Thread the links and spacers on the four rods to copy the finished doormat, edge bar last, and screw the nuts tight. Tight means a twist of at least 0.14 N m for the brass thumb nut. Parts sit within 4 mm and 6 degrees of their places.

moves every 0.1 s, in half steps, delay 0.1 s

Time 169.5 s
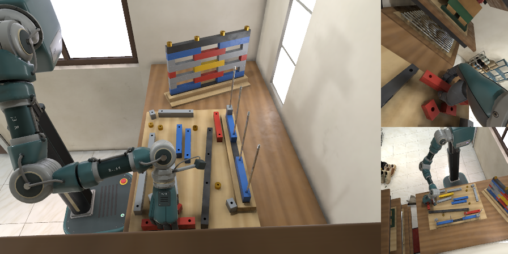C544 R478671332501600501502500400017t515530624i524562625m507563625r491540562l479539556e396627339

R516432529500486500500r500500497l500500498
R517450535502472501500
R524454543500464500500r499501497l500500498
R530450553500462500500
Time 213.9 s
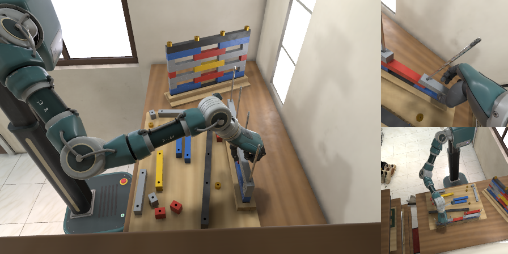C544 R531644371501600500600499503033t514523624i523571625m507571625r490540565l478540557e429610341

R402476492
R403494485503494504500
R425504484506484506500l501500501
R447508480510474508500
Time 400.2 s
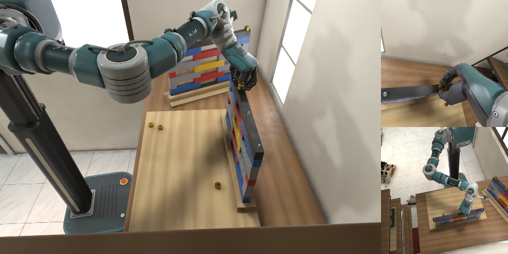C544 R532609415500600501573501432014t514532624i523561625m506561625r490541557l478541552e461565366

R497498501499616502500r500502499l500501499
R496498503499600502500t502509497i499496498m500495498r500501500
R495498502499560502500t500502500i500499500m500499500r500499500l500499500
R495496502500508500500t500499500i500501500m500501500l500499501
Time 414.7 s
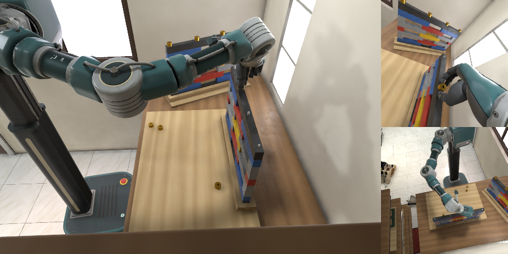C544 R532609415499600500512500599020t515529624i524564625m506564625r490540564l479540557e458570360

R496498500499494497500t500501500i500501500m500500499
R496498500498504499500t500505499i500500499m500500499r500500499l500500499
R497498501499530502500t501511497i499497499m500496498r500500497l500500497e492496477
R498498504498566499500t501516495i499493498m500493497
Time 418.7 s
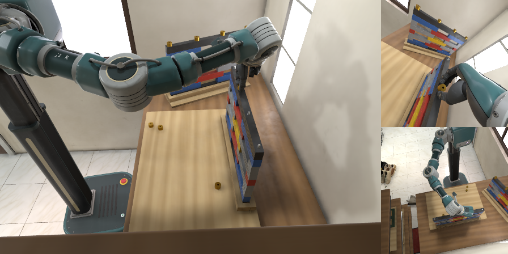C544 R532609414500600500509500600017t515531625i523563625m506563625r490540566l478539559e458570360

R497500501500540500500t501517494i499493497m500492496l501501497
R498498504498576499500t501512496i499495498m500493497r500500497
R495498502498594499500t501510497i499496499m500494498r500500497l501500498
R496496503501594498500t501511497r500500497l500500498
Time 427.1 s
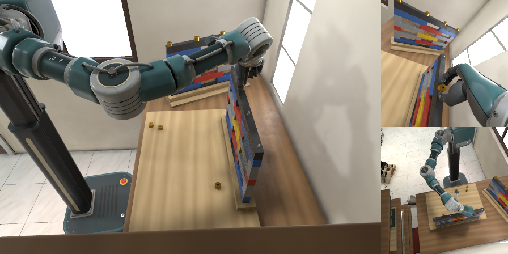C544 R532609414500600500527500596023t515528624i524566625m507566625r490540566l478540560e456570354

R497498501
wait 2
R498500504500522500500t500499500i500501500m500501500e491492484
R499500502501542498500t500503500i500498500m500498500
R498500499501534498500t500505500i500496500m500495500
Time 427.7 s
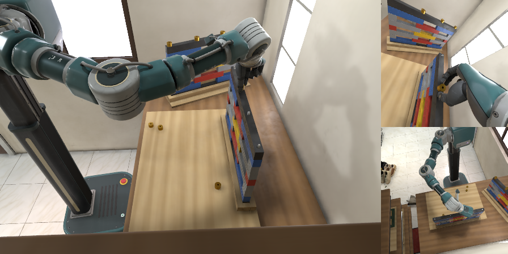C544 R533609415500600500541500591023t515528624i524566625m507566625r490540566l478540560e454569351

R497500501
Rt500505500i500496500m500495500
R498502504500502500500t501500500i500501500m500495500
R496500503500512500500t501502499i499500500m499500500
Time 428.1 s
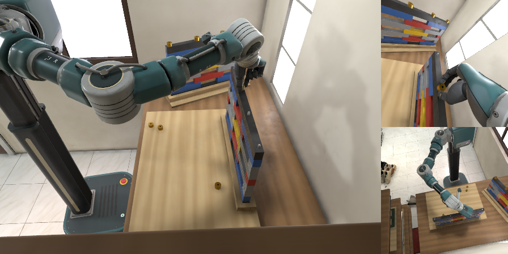C544 R533609415500600501547499588016t515530625i524562625m507560626r490540566l478540560e454569350

R497500501500524500500t502514496i499495499m499496498r500501499l501500499
R497500501500530500500t502524492i498489497m499492496r500500497l501500497
R496498503499530497500t502520493i499491497m500492496
R496498503499530497500t503521492i498489496m500491496r500500497l501500497
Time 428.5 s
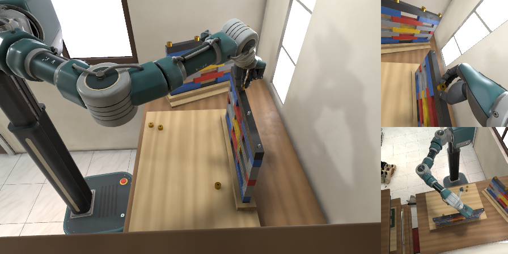C544 R533609414500600501562499578013t513533624i524562625m506560625r490540563l479540557e452568347

R496498503500532500500t504522492i498488496r500500497
R496498503500532500500t505523491m500490495l500500498
R496498503500532500500r500501497l500500498
R496498503500532500500t507520493i498490497m499491496l500500498
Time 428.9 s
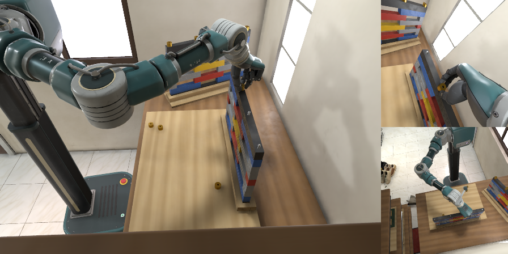C544 R533609414500600501578499562012t511534624i524561625m507560625r490540560l479540555e451567345

R496498503500530500500t508520493r500501497l500501498
R498498504498518499500t509522492i498489496m499490495l500501498
Rt510524490i497488495m500489494r500501498l500501498
Rt511527488i497486494m500488494
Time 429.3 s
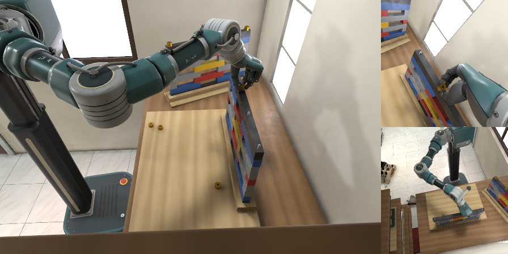C544 R533609414501600500586499551011t510534623i524561625m506559624r490541557l478541552e451567345

R496496503t511529487r500501499l500501499
R496496503500504500500t511529488i497486495r500502499
R496496503500516500500t512528488e500492500
R496496503500528500500
R496496503500534500500
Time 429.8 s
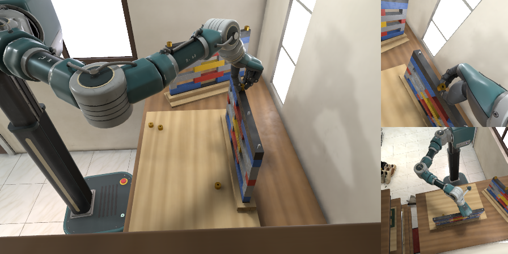C544 R533609414500600500589500545011t511534623i524561625m506559624r490543556l478542551e451565345

R496496503500536500500i497484494
R496496503500536500500
R496496503500534500500t512529488
R498496504500522500500
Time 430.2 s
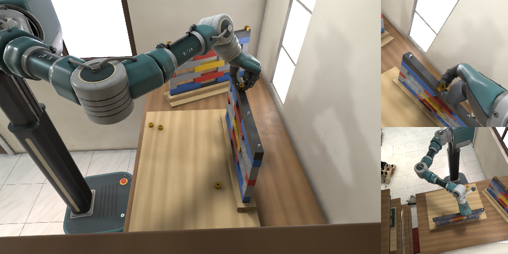C544 R532609414500600501598500522011t511534623i525561625m506559624r490543556l478542551e452565346

hold
Rt513528487
hold
R495498504500504500500
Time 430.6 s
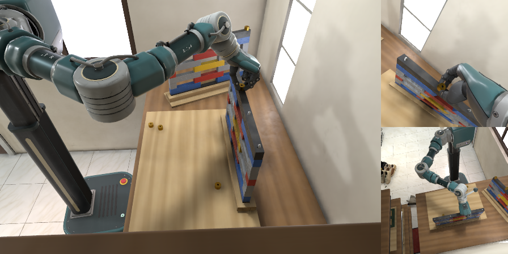C544 R532609414500600501599500515011t512535623i525561625m506559624r490543556l478542551e452565347

R495498504500516500500t514528487i496483493m499488494
R495498504500528500500
R497498505500534500500e513490521
R497498505500536500500
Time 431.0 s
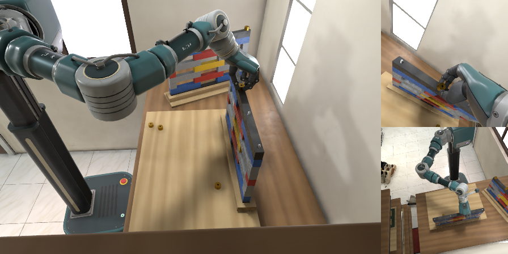C544 R532610414500600501600500499009t513535623i525562625m506557623r490543556l478542551e454564349

R496496507500536500500i495481493m500491496
R496496507498534499500
R497498505498522499500
R497498505500510500500
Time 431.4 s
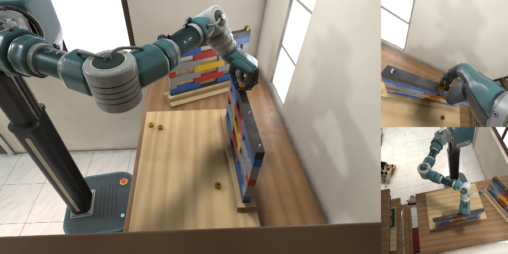C544 R532609414501600500598499478010t513535623i523564626m506556624r490543556l478542551e456563353

hold
R495496509t511526488i498478491m500498499
Rt509520493i499482494m500502501
R495494509t503507498i500494498m500501500
R497490510t500499500i499500500
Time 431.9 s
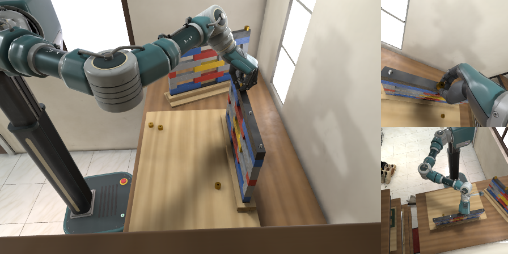C544 R532609413501600501597499476006t515537623i523565626m506551621r490543556l478542551e456563353

R497484510t500498500i499501500m500501500
R498480508t501500500i499498500m500499500
R496478507t501500499i500499499m500501500
R496478507t500497500i499501499m500504500
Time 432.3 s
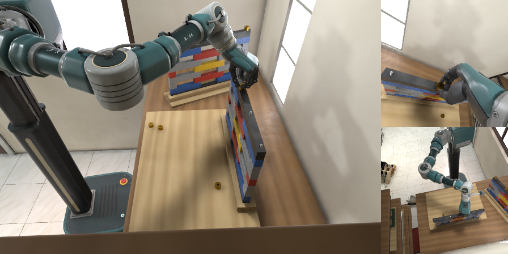C544 R532607414501600501597500476009t515535623i522568627m506551621r490543556l478542551e456562353

R496486503t500492500i500505499m501513502r500499502l500500502
Rt500492501i501502500m501513503r500498506l501498505
Ri502499500m500510503r500498504l500499503
Rt500497501m500505502r500497504l501498505
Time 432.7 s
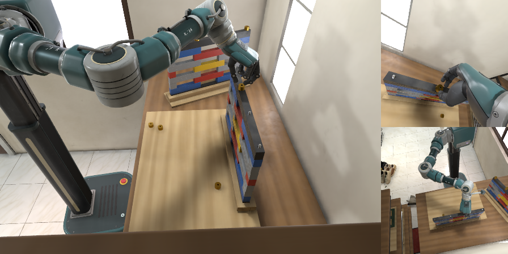C544 R532605415501600501597500477024t515528623i523570626m507564623r490541560l478540555e456562353

Rr500498504
hold
Rm500501500l500500502
Rr500501501
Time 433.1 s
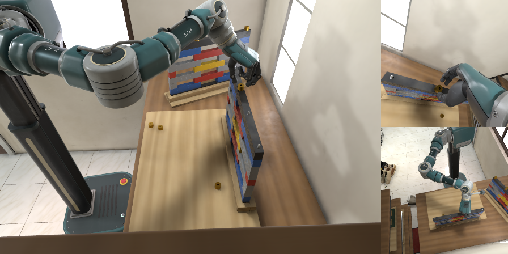C544 R532605414501600501597500477027t515526624i524568626m506567625r490539564l478539559e456562353

Rr500501501
Rr500501501
R496488503t500497500i500503500m500503500r500500501
R495468502
R474458502
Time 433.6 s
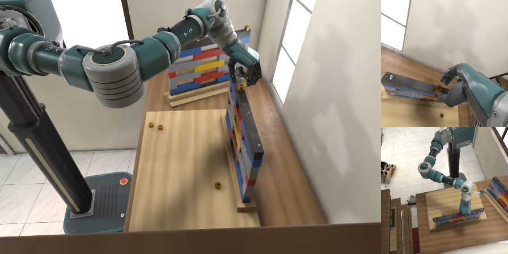C544 R532602414501600501597500477031t514524624i524570626m506570625r490540566l478539560e456561353

R436464501
R411484492500498500500t501501500i500498500m500499500e472492451
R410506478500494500500e464498441
R430534461499484502500
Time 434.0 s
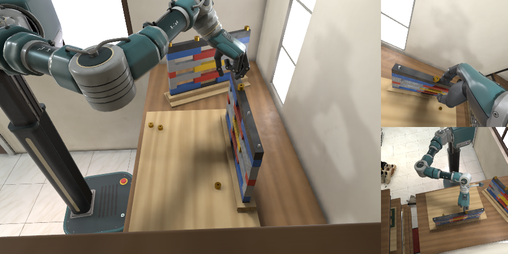C544 R517598412502600501598499478031t515524624i524570626m506570625r490540566l478539560e451558344

R457558446499472502500
R478570436499466502500
R484580430499464502500
R485584428500462500500
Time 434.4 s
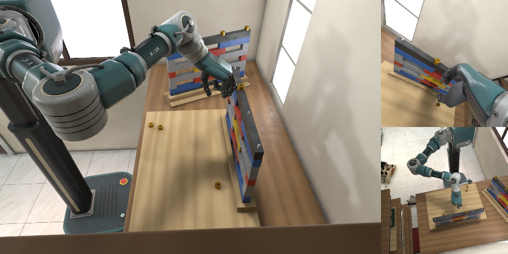C544 R511612399500600500600500500030t515524624i524569626m506570625r490540566l478539560e439565330

R483584427500462500500
R483582427500464500500e434510450
R484580430500464500500
R485574437503462499500
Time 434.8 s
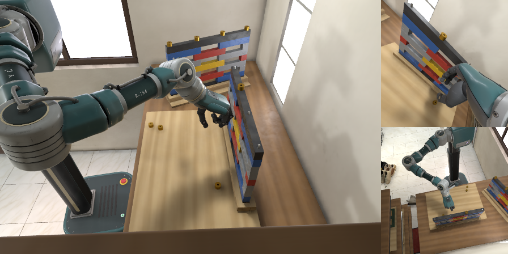C544 R509629384500600500596500527030t515524624i524569626m506570625r490540566l478539560e426568320

R484568446502462501500
R481558455500462500500
R474554465499462497500
R471546477499460497500
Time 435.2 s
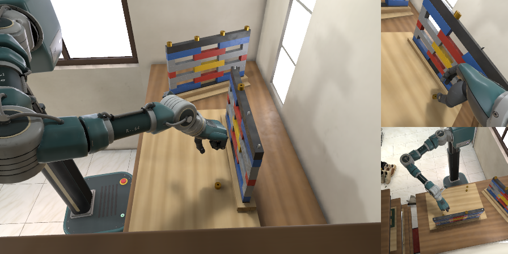C544 R505643374500600501586499552030t515524624i524569626m506570625r490540566l478539560e419570316

R471536491500460500500
R485536498500464500500
R508548493500474500500
R534564484500484500500
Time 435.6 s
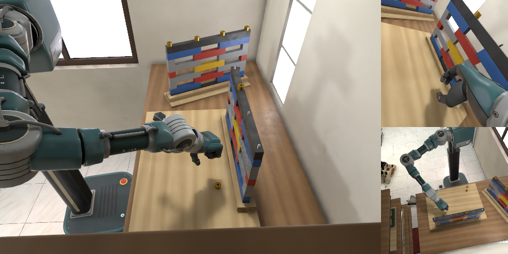C544 R503652372500600501571499571030t515524624i524569626m506570625r490540566l478539560e420572317

R551570478500492500500
R554564477
R542550482
R525530488
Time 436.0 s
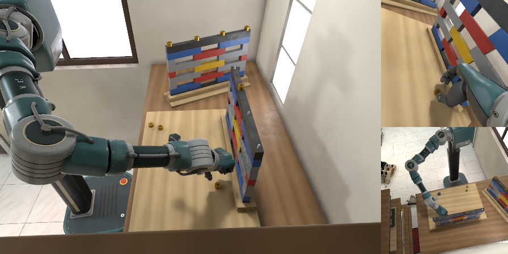C544 R513665367500600501568499573030t515524624i524569626m506570625r490540566l478539560e428581324

hold
hold
hold
hold
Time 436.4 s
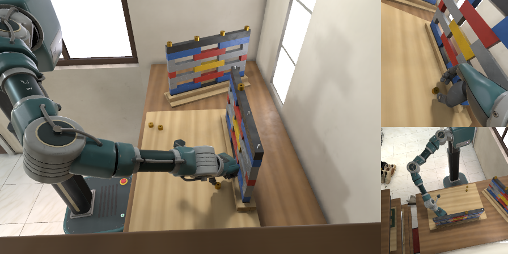C544 R515666367500600501568499573030t515524624i524569626m506570625r490540566l478539560e429582325

R499514502
R499528502e509512512
R496540503
R497538501t500502500i500496500m500498500
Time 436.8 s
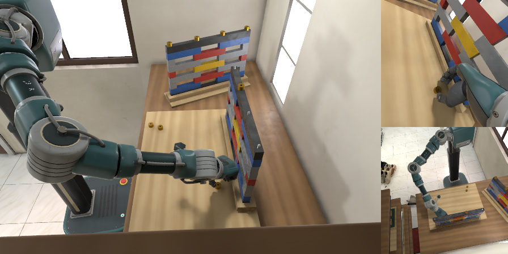C544 R515671367500600501568499573030t515524624i524569626m506570625r490540566l478539560e431584327

R495534502t500504500i500494500m500496500
R496522503t500504500i500494499m500496500
Rt500504500i500494499m500496500
Rt500504500i500495500m500496500
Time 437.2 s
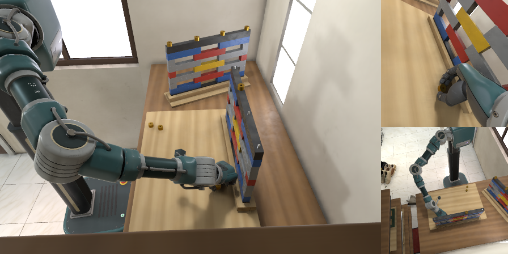C544 R515677367500600501568499573021t515528624i524562625m506565625r490540566l478539560e431587328

Rt500504500m500496500
Rt500502500i500501500m500496500
R499496502t500499500m500495501
R495480502t500505499i499496499m500499499
R489458503t501512497i499493499m500497498r500501498l501500498
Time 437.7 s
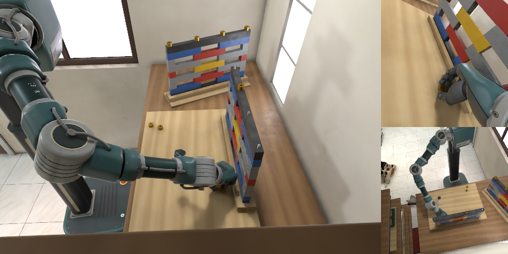C544 R515677367500600501568499573018t515528625i524561625m506561626r490540566l478539560e431587328

R482428504r500500497
R480406507t501512497i499494498m500496498l501500497
R481392514t501513496i498493497m499494497r500500497e478442470
R482388524t501514495i498492497m499493497r500500497l501500497
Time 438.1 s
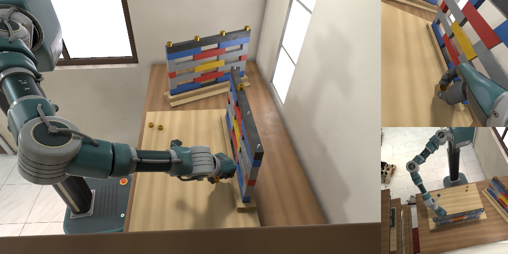C544 R512661367501600501568499573015t515531624i524559625m507562625r491540563l479539557e426577321

R487388527500492500500t502516495r500500497
R493390528499482502500t502517495i499492497m500493497r500500497l500500498
R500390530499474502500i499491497r499500497l500500498
R504386530500468500500t501516495r499501498l500500498
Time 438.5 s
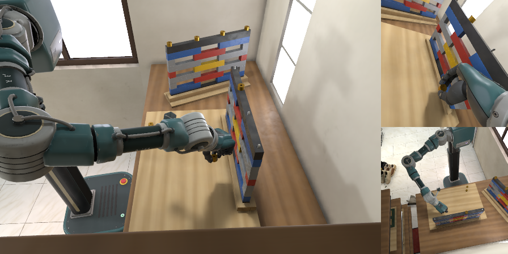C544 R510639372501600500562499578014t515532624i524559625m506561625r491540559l479539554e424570319

R506384531500466500500
R509386530502464501500r500501499l500501499e534474521
R516396529501462503500
R528406527500464500500
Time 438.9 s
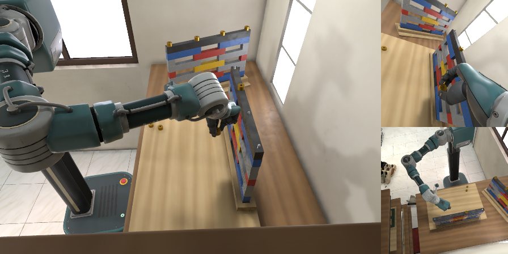C544 R512615378501600501541499591013t515532624i524558625m506561625r490541557l479540552e430565323

R555426524500476500500t502516495r500501499l500501499
R580444521500490500500
R590474515
R582498509r499502499l500501500
